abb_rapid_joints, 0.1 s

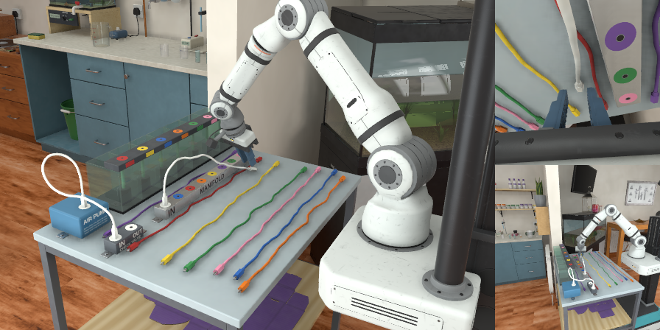R joints 14 38 101 -37 46 -60, 615 -232 51, -14 -42 -90, 96 -29 -1, 26. Torso joints 492. Camera -60 984 671, 44 -79 -42, -87 -50 2
MoveAbsJ [14.5,38.1,101.2,-37.0,45.9,-59.5], vmax, fine, tool0;
g_MoveTo 25.6;
Set_torso [491.8];

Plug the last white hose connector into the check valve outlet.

MoveAbsJ [14.8,38.7,101.2,-37.4,45.3,-59.3], vmax, fine, tool0;
